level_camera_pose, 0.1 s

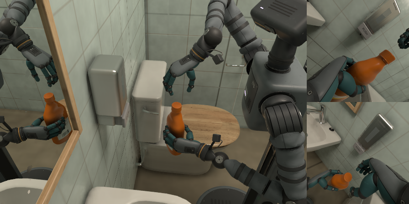R 97 558 745, 0 100 0, -98 0 -20, 53, tips 15 13 124, 21 80 125, 4 81 125, -12 82 122, -27 83 109. L 89 740 733, -29 0 96, 96 0 29, 54, tips 15 -13 124, 20 -81 125, 3 -82 125, -13 -82 122, -28 -81 109. Camera 1696, 0 64 77, 100 0 0
R524640436500600500402500480053t500500500i500500500m500500500r500500500l500500500 L522685433471500596596500529054t500500500i500500500m500500500r500500500l500500500

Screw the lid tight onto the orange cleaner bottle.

R525644437500600500403500478053t499500500 L525685436475500597597500525040t506453484i500527494m500514497r500506500l501502500
